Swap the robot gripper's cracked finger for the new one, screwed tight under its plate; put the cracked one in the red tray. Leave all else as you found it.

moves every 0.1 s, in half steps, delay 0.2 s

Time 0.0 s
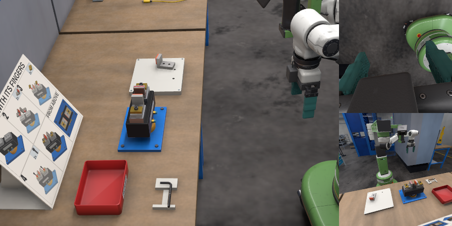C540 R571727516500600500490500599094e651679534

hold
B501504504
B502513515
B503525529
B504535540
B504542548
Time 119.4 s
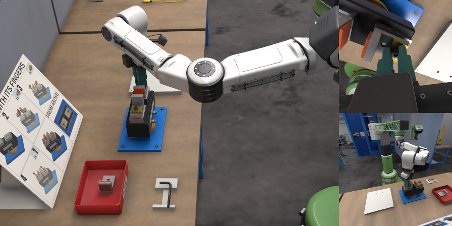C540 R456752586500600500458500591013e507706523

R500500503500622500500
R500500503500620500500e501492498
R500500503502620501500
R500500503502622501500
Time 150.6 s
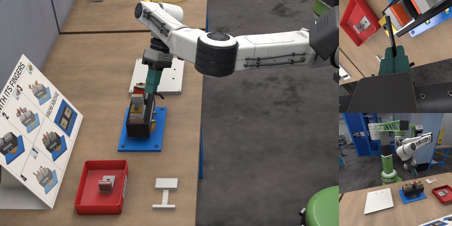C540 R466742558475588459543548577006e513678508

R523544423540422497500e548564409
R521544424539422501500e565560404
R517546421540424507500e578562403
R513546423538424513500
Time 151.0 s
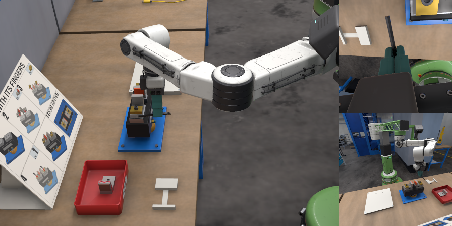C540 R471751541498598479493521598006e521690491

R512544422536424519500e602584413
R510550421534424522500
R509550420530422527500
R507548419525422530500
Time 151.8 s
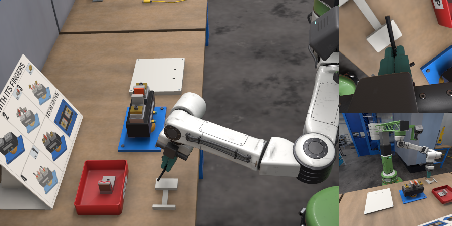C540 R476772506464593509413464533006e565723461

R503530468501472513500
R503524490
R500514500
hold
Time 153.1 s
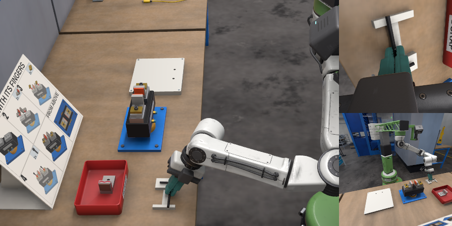C540 R477784496450587499414450506006e581737462

hold
hold
hold
hold
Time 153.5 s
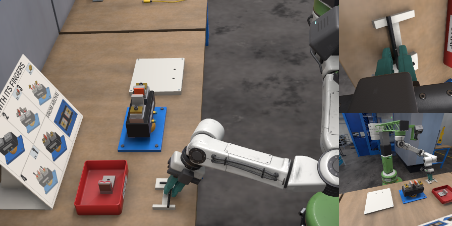C540 R477784496450587499413450506014e581737462

R506482499
R513464499e503476490
R524444500e512466484
R534434500e520464482
R540426502e523464482
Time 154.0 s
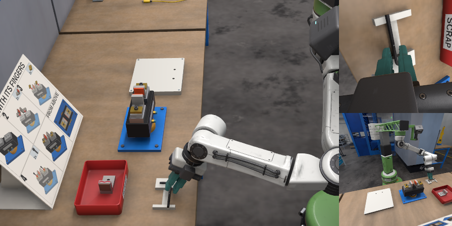C540 R479779496450587499413450506014e582735461

R543424502500500500540e522460484
R543424502500500500540
R540428499500500500540
R532442501498500499540
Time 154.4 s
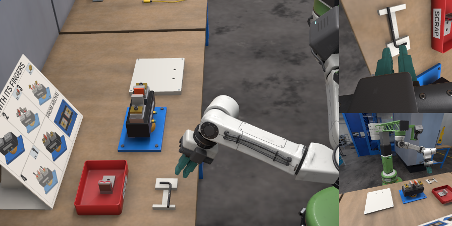C540 R487764497450587499414450506014e587727457

R524456500498500499540
R513476502501500498540
R504492501501500498540
R499500502500500500540
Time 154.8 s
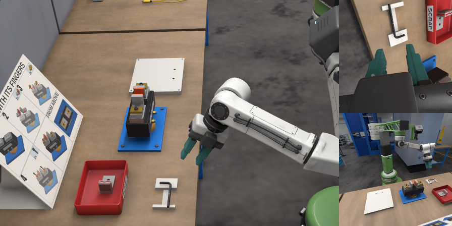C540 R494752497450587498413450506039e590721455

R500500500500500500540
R500500500500500500532
hold
hold
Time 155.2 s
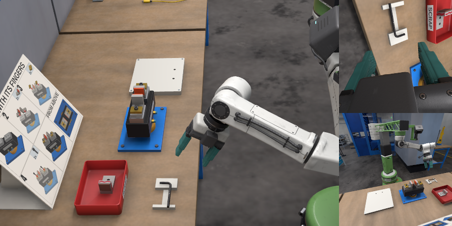C540 R494752497451587498413451506075e591721455

hold
hold
hold
hold
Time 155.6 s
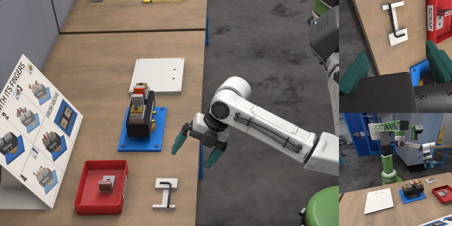C540 R494752497451587498413451506094e590720455

hold
hold
hold
hold
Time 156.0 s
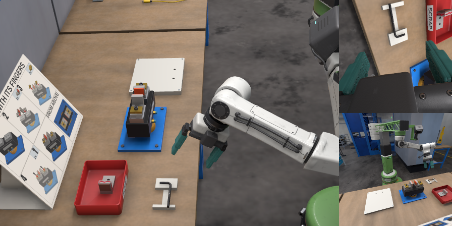C540 R494752497451587498413451506094e590720455

hold
hold
hold
hold
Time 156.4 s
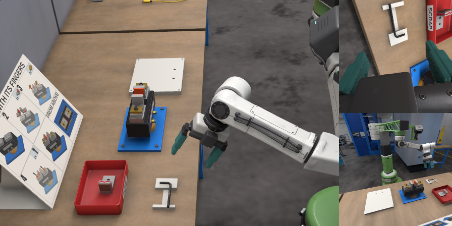C540 R494752497451587498413451506094e590720455

done
